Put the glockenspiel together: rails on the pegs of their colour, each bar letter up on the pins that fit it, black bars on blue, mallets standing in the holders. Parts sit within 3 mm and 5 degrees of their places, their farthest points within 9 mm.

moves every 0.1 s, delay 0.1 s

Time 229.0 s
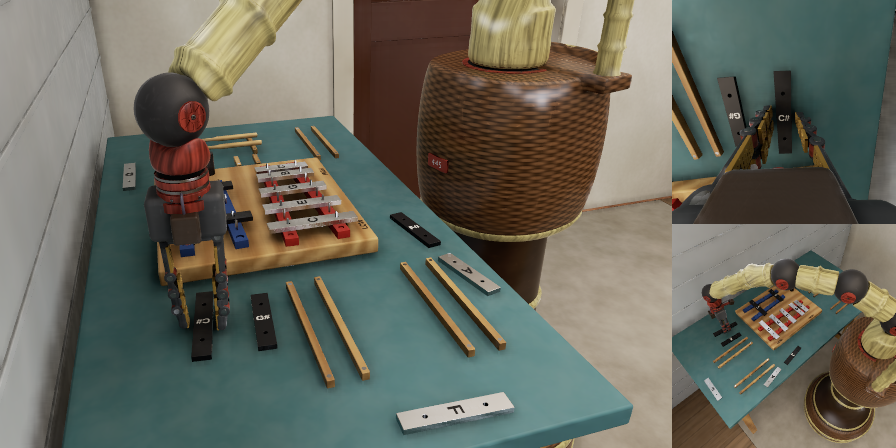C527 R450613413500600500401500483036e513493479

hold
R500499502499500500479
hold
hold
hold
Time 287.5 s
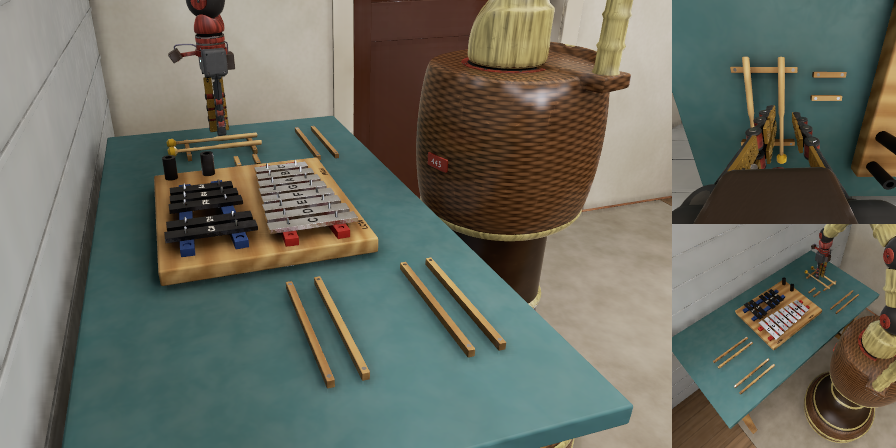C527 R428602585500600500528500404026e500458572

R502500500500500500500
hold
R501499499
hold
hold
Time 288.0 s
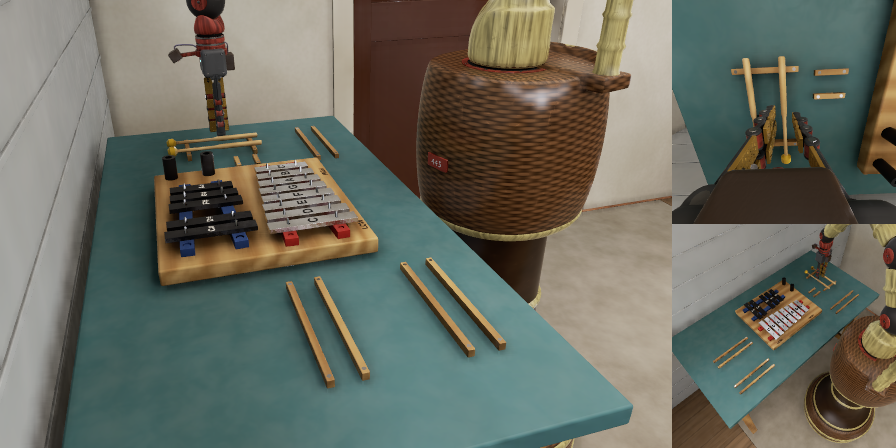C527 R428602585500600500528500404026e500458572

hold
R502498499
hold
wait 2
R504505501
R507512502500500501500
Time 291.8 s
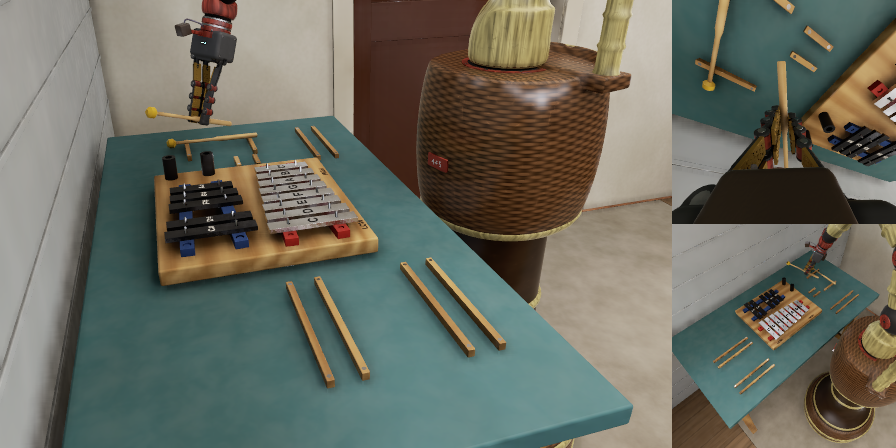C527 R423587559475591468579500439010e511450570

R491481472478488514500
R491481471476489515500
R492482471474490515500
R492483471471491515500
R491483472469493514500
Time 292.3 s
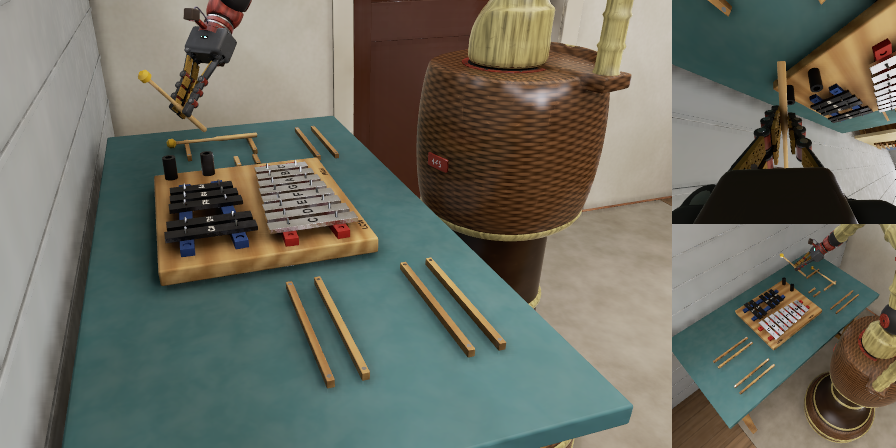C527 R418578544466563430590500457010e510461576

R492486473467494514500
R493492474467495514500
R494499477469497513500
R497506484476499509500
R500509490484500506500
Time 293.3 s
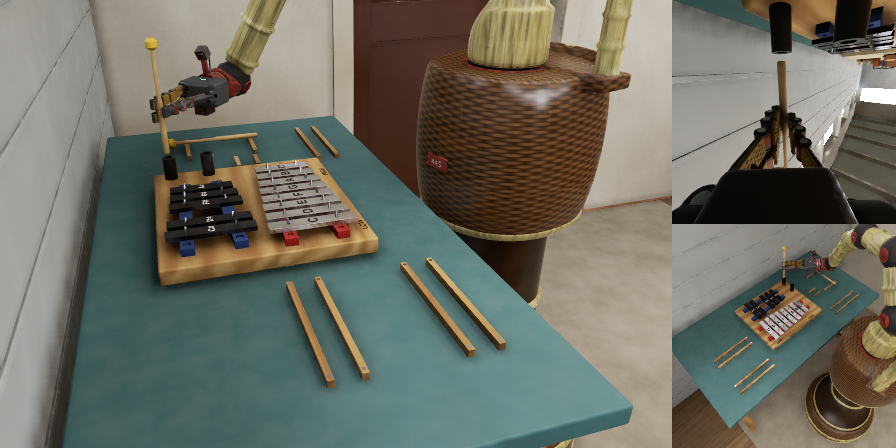C527 R413577529466500406594501466010e496493579

hold
R501500500
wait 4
R502500500
R502501500
R502503500
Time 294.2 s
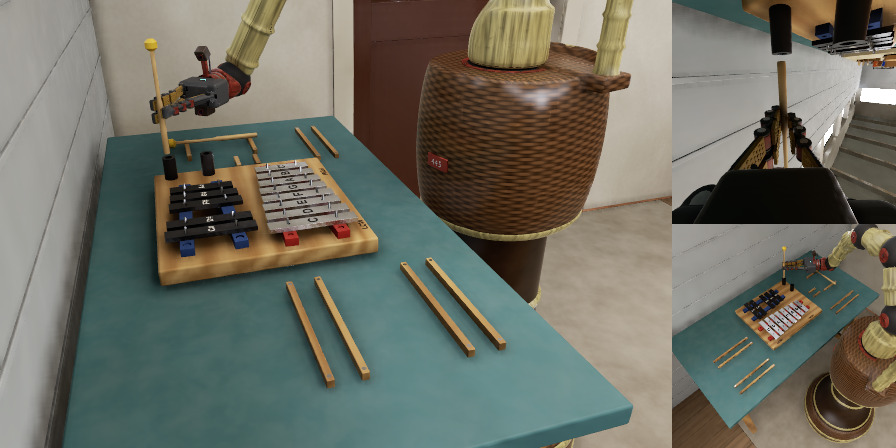C527 R413577529466500406594500466010e496493579

R502504500
R502504500
R501504500
R501504500
R501505500
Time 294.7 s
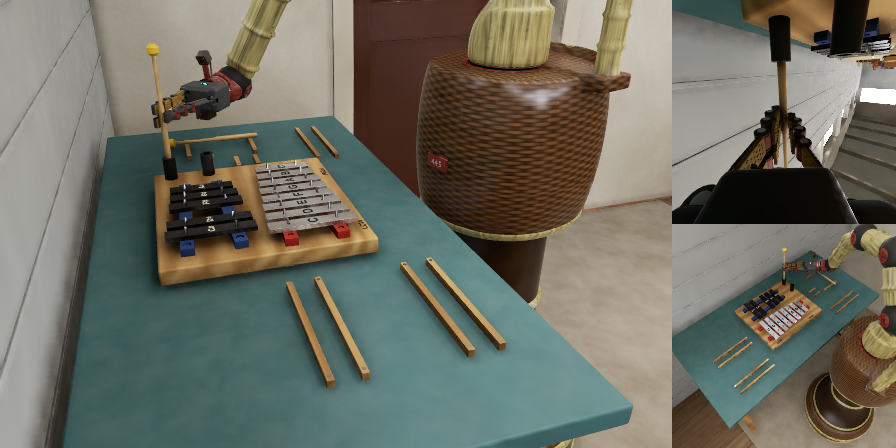C527 R413580529466500406594500466010e496496579

R501505500
R501505499
R502504499
R502504500
R501505500
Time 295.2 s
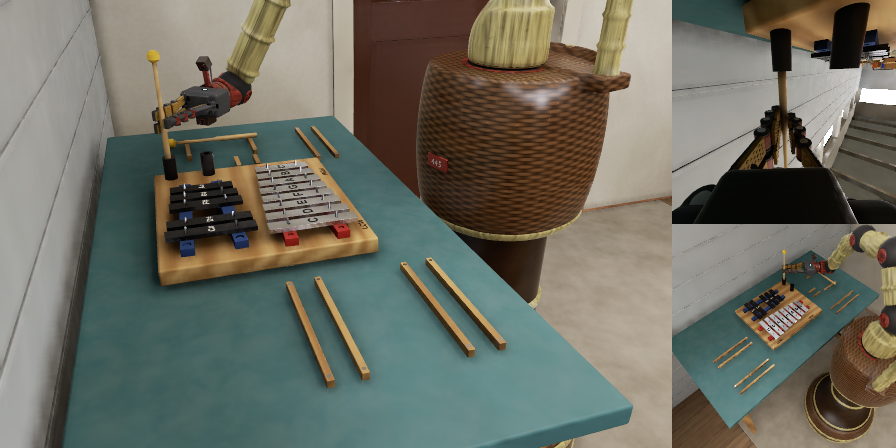C527 R414583529466500406594501466010e495498580

R501505500
R501505499
R501504500
R501504500
R502504500
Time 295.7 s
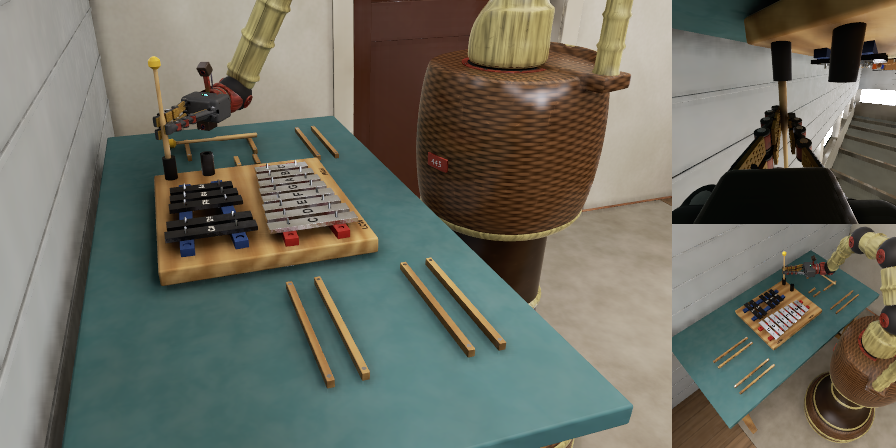C527 R413586529466500406594500466010e495501580

R502505499
R502505499
R501505500
R501504500
R501505500
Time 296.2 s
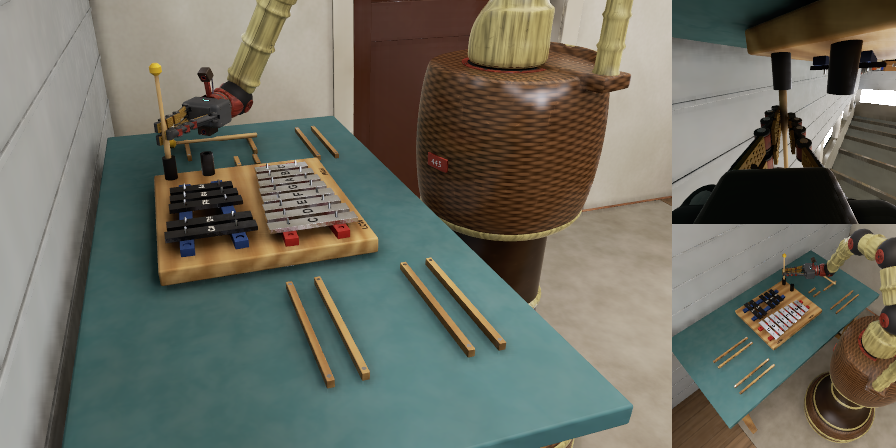C527 R413589529466500406594500466010e494503580

R501504499500500500515
R501502500
R501500500
hold
hold
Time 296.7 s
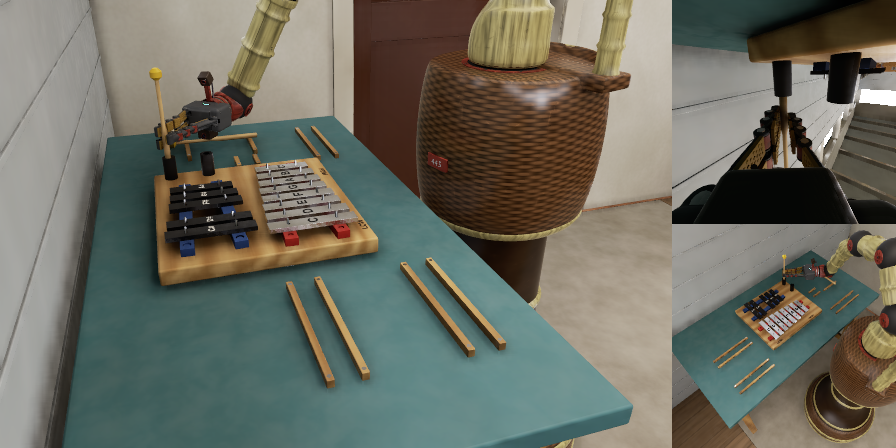C527 R413591529466500406594500466017e494505580

hold
hold
hold
hold
R504499506
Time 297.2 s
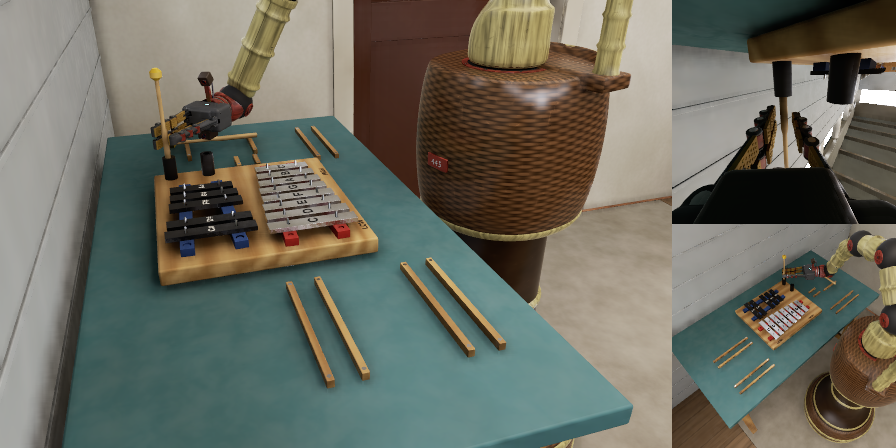C527 R413591529466500406594500466025e494505580

R507499515
R511499528503500499500
R513499537508500497500
R511500537517501494500
R509502532525503490500
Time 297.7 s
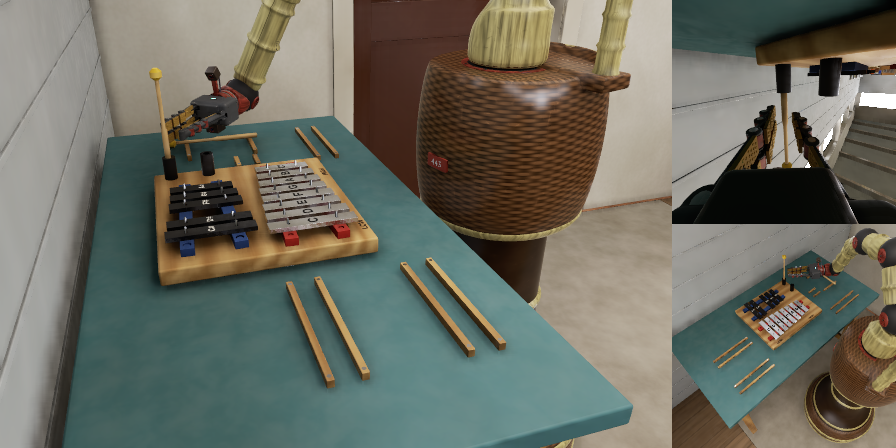C527 R417591542465508407594500465025e498497588

R506502529531504487500e523441496
R505503530534505486500
R504503531533506485500
R505504530531508485500
R504504530529510485500
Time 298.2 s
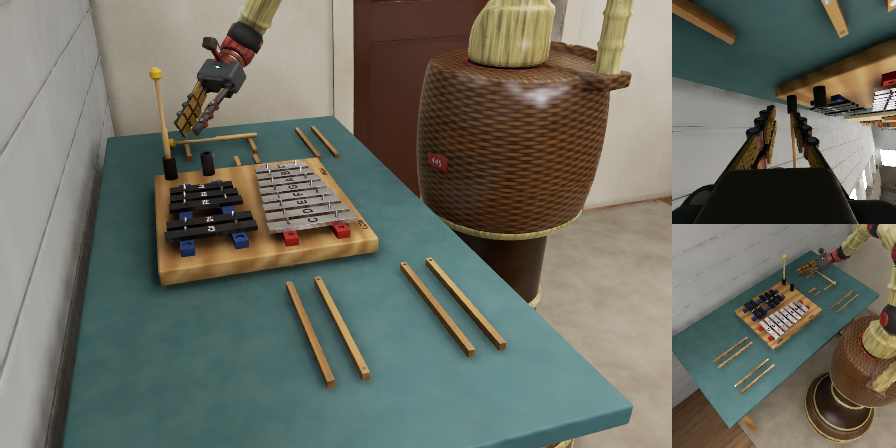C527 R420593558466561429590499456025e508469584

R504503530527511485500
R505504531524512485500
R504504530522513485500
R504504530520515485500
R503504529517516486500
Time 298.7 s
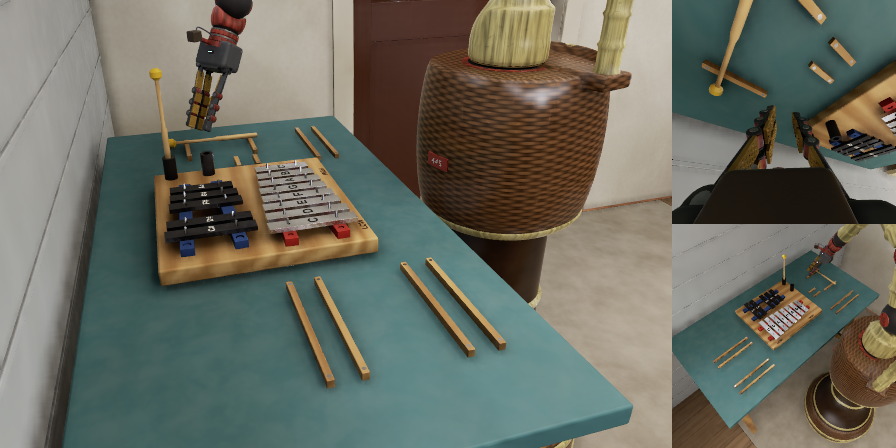C527 R422596575477593471576499435025e507456577

R504505529514517487500
R504506530512518488500
R504506530510520488500
R504507529508521489500
R504507527506522491500
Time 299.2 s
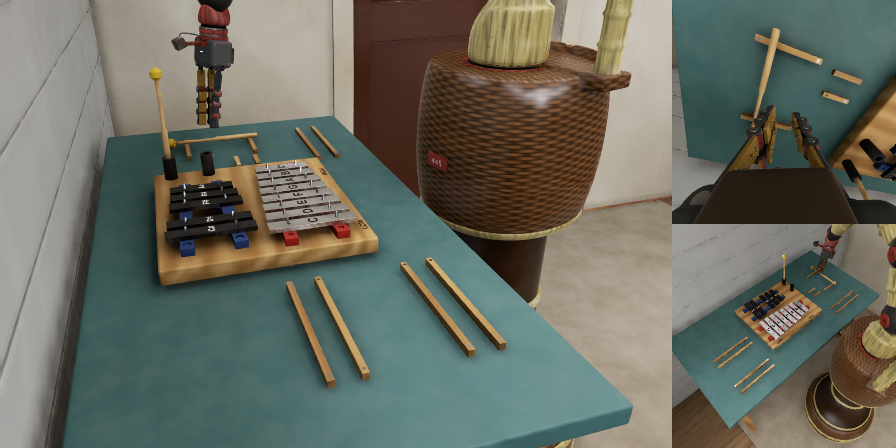C527 R423599589491599493554499416025e501458577

R505507525505521493500
R504505518503516495500
R503503511502510497500
R501500505
hold
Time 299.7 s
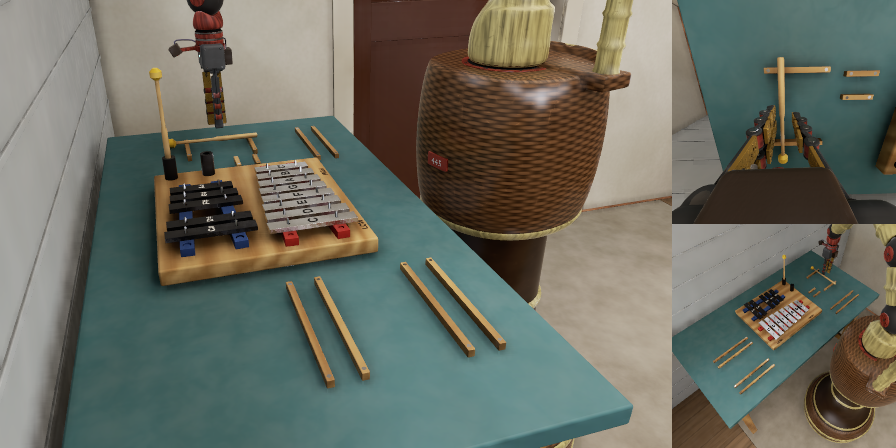C527 R424602599500600500529500404025e498462580

hold
R504506500
R506512501
R507521501
R505523501500501501500
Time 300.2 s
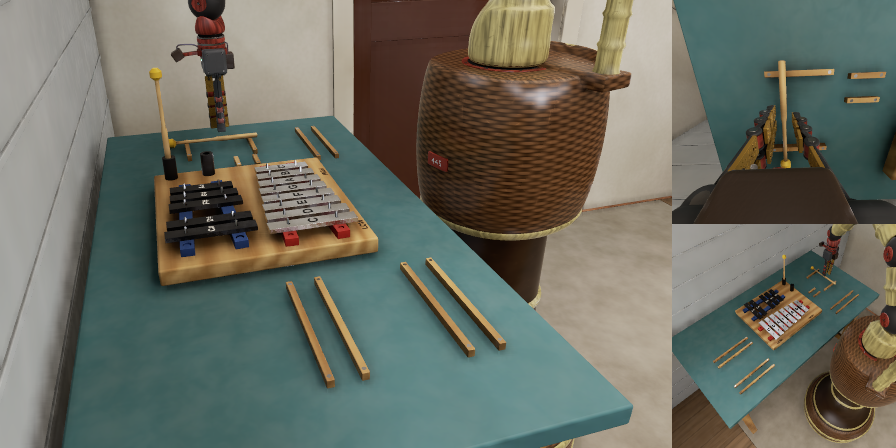C527 R426606600500600500529500404025e497464580

R504520500
R502512500
R501505500
hold
hold
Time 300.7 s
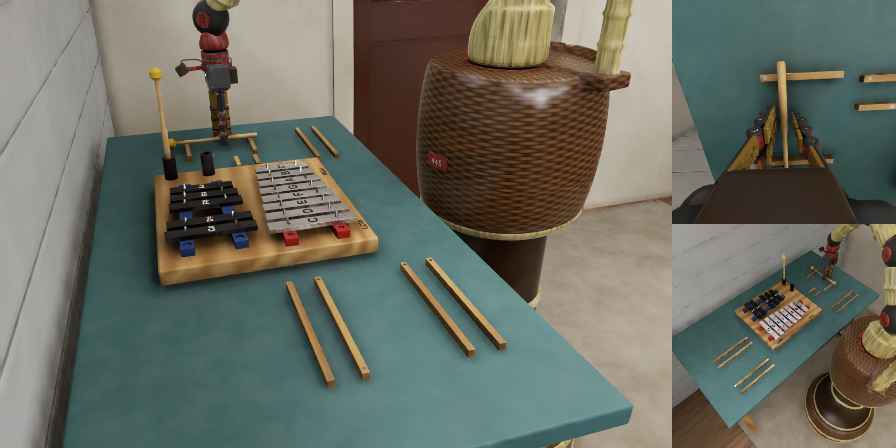C527 R427613600500600500528500404025e496468581

R501499500500500500474
hold
hold
hold
hold
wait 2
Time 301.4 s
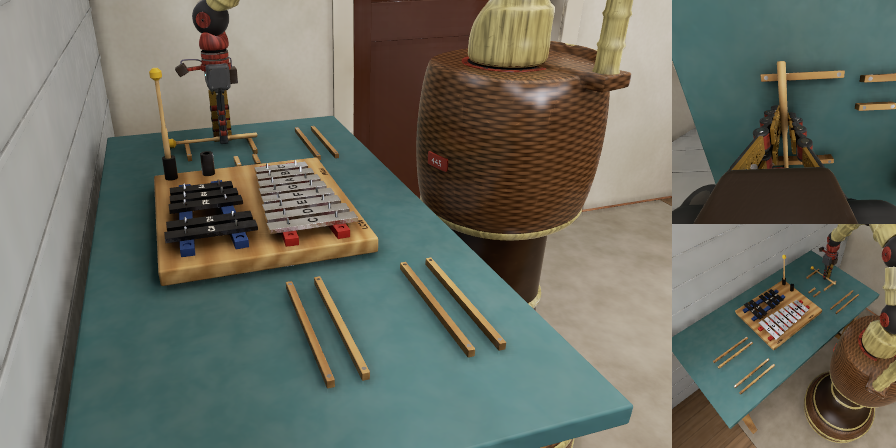C527 R427613600500600500528500404011e496468581

hold
hold
hold
R501492499
R501484498500498501500
R501472492500494502500
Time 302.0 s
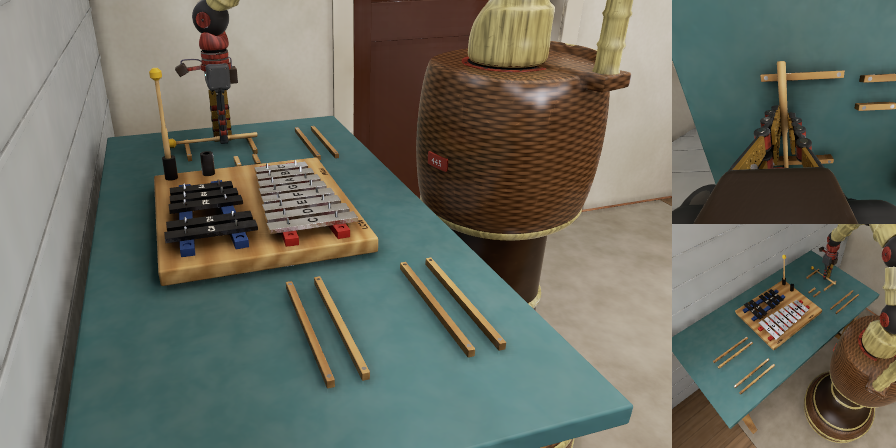C527 R426611600500600500528500404010e497466581

R503464484499489503500
R503459476498483505500
R503460471496480506500
R503462468494479508500
R503463468493480509500
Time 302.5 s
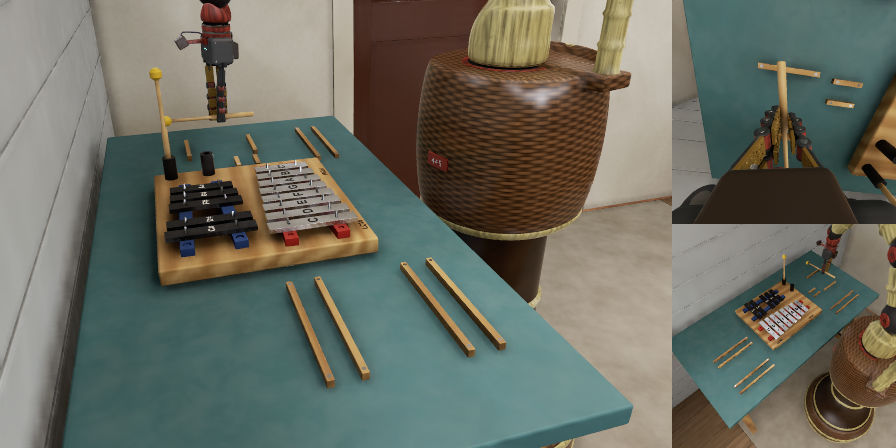C527 R427591587490599494555500416010e507450575

R503463468491481511500
R503463467489482512500
R503463467486484512500
R503465467484485512500
R502466467482485513500
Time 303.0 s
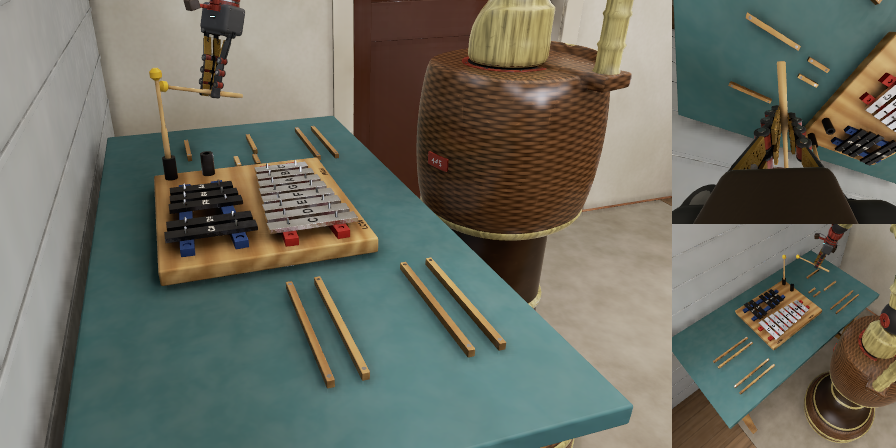C527 R429575572477594473576500435010e520439573

R503470467480486514500
R503481467478488514500
R503494467475489514500
R502505466473490514500
R502511467471492515500
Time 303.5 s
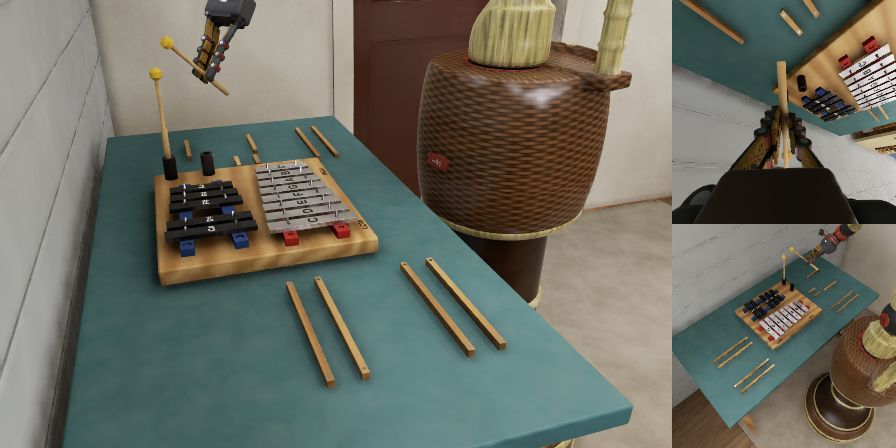C527 R430565555467570436589500454010e521445578

R503513467469493515500
R504514468467494515500
R503515470467496514500
R503517474470497512500
R503517482478498509500
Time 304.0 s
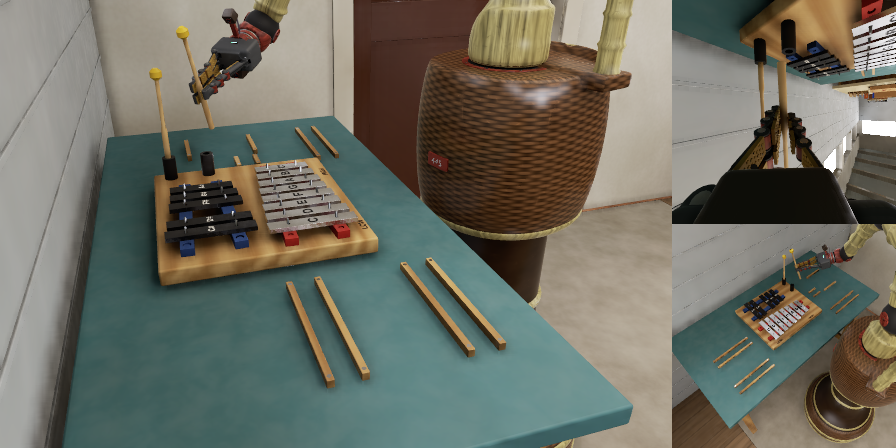C527 R431572538466518408594501465010e506475584

R504515490486500505500
R503508496493501502500
hold
hold
hold
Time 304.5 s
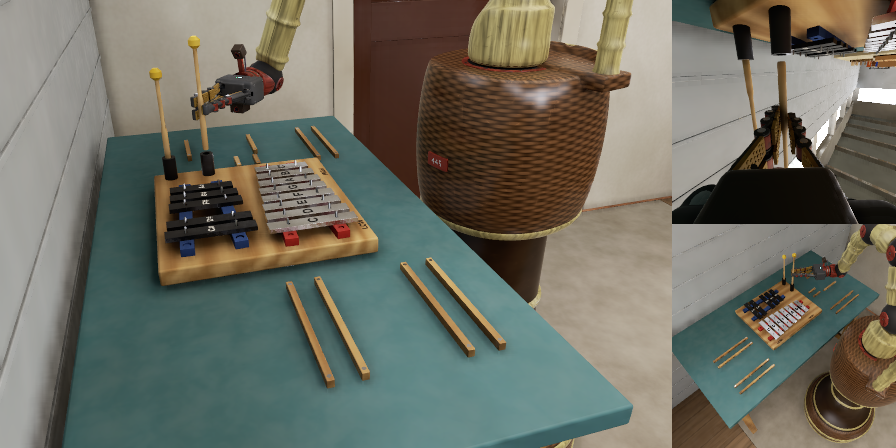C527 R432577535466500406594501466010e502486584

hold
R501500499
R501501499
R501503499
R501504499
R501505500
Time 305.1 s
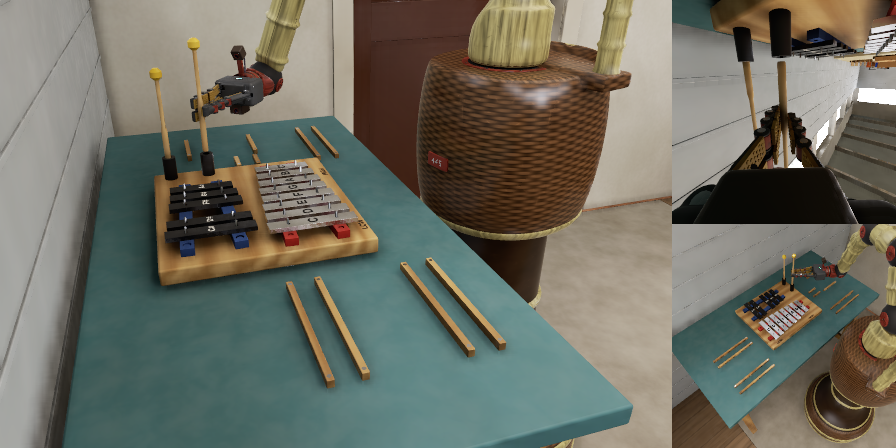C527 R431579534466500406594501466010e501487584

R501505500
R502505500
R502504499
R501504499
R501505500
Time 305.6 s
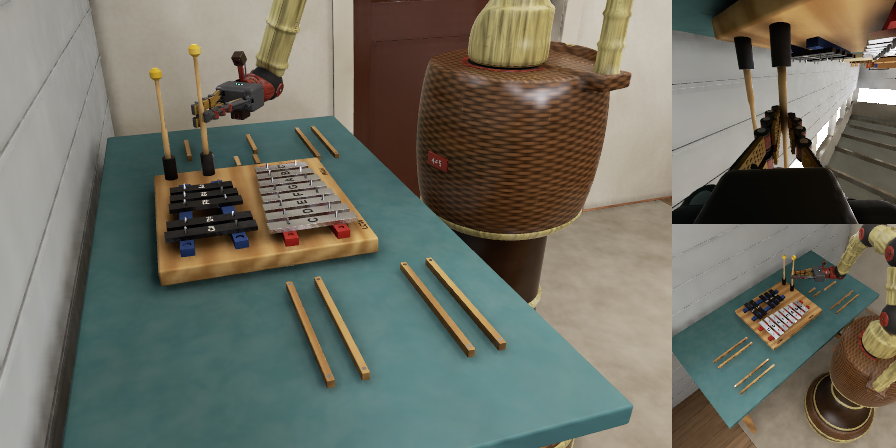C527 R431582534466500406594501466010e500489585

R501505500
R502505500
R501504499
R501505500
R501505500
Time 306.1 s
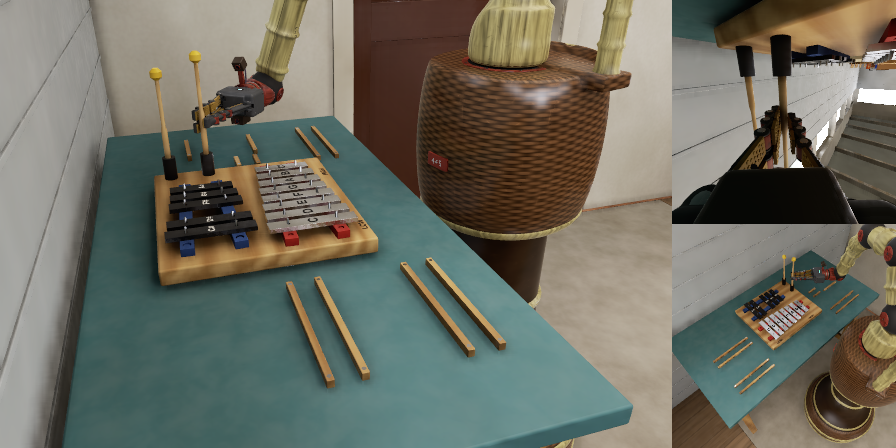C527 R431585534466500406594500466010e500492585

R502505500
R502504499
R501504499
R501505500
R501505500
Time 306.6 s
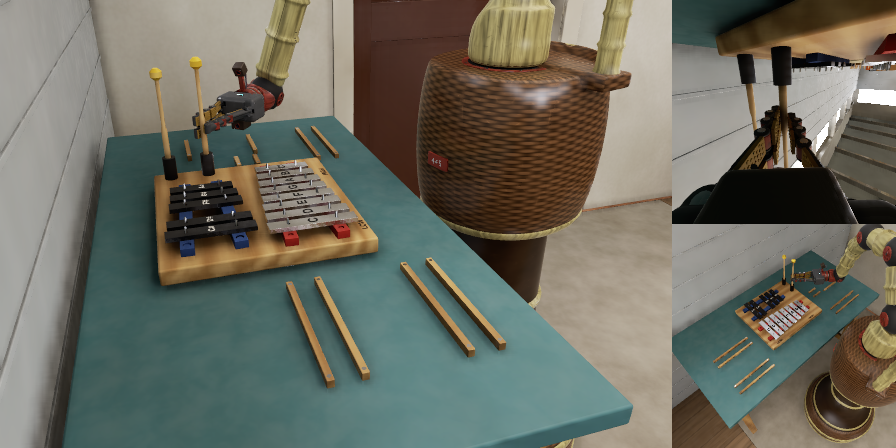C527 R431588534466500406594501466010e499495585

R502505500
R501505499
R501505500
R501504500500500500515
hold
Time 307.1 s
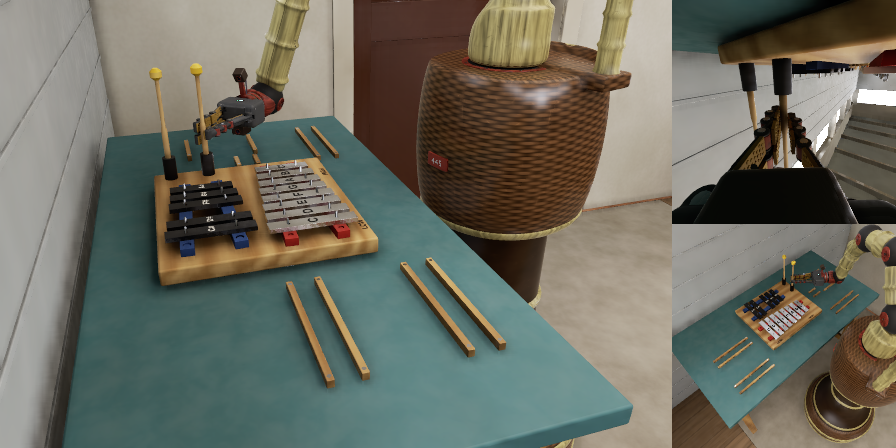C527 R431591535466500406594500466010e498497585

hold
hold
hold
hold
hold
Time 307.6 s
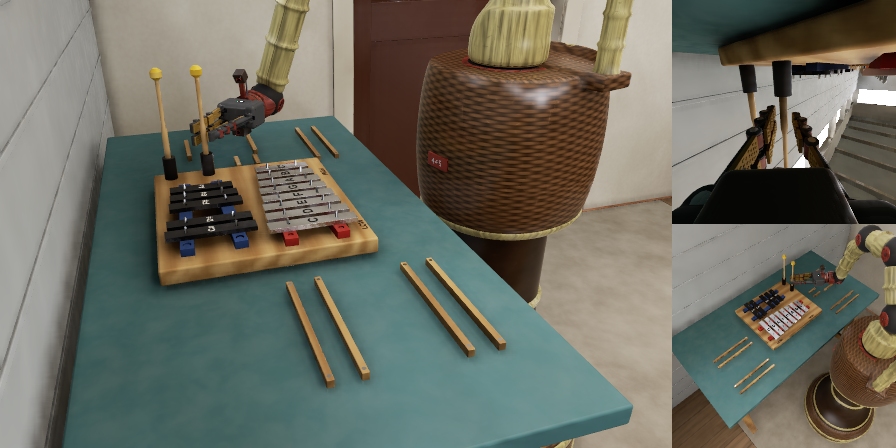C527 R431591534466500406594500466025e498497585

hold
hold
R503499504
R505499510500500500534
R509497521e508501513
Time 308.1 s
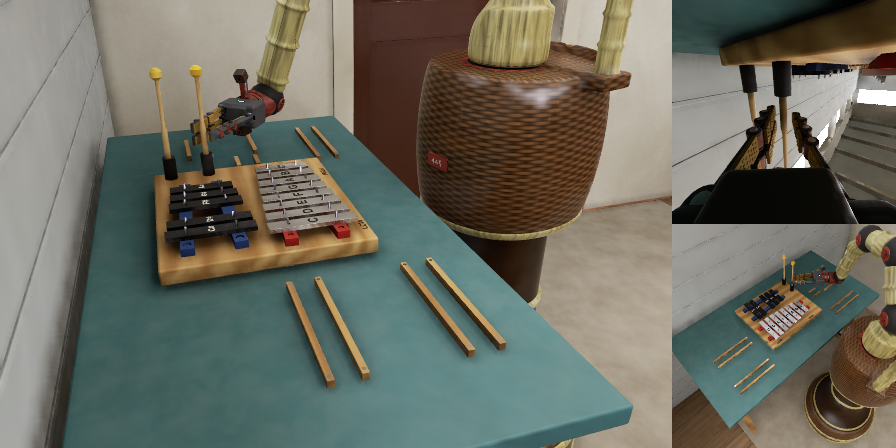C527 R432591536466500406594500466025e499497587

R512494530
R515486536
R514477538
R513475535
R512477529
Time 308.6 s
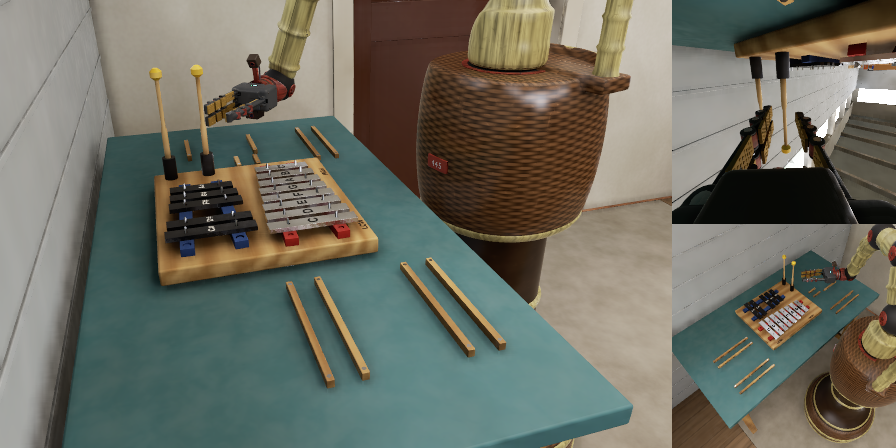C527 R439582555465500406594500465049e506491597

R508482520
R505488513
hold
R502498501
hold
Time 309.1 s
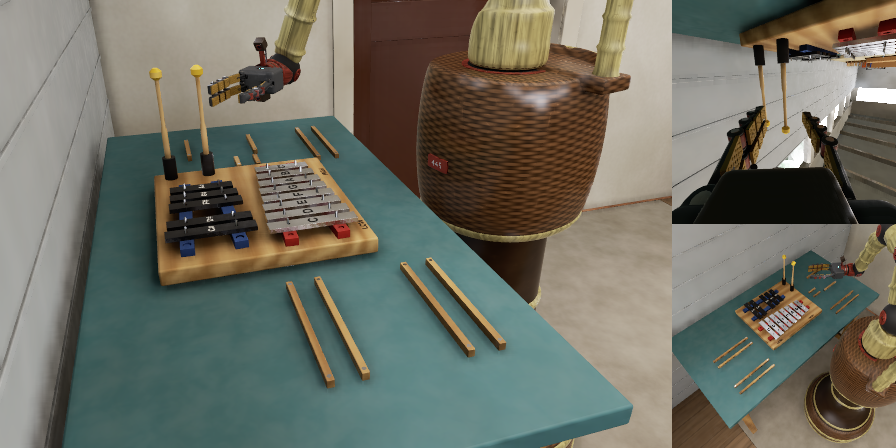C527 R441578560466500406594500466059e508487600

hold
hold
hold
hold
hold
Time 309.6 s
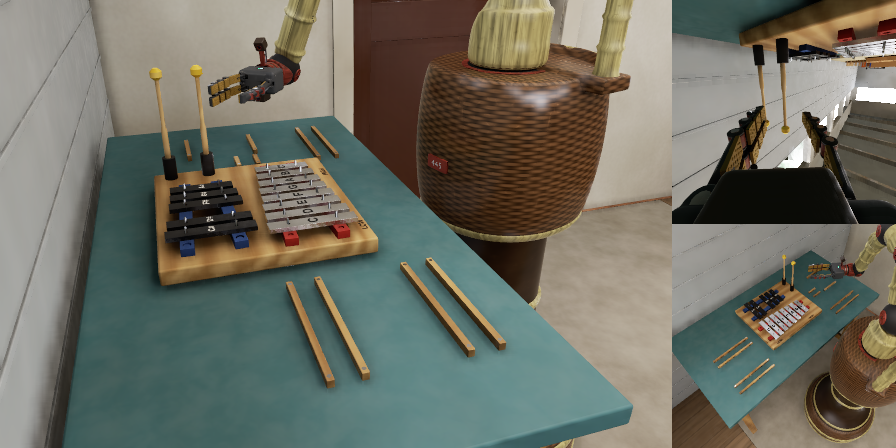C527 R441578560466500406594500466059e508488600

hold
hold
hold
hold
hold
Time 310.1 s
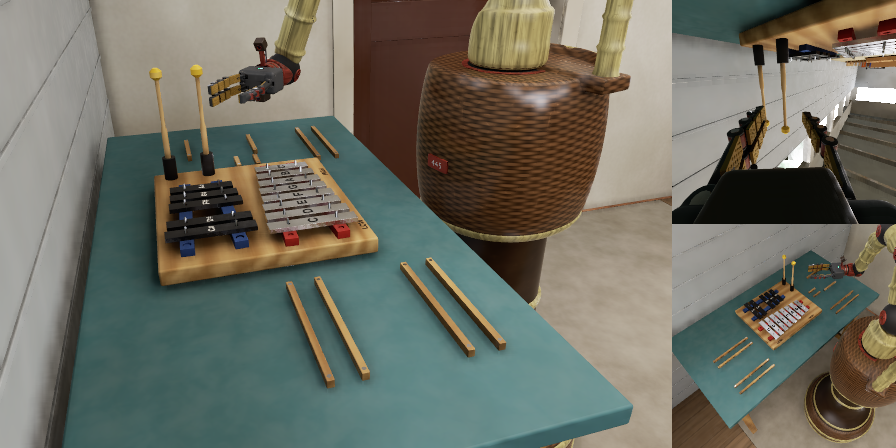C527 R441578560466500406594500466059e508488600

done
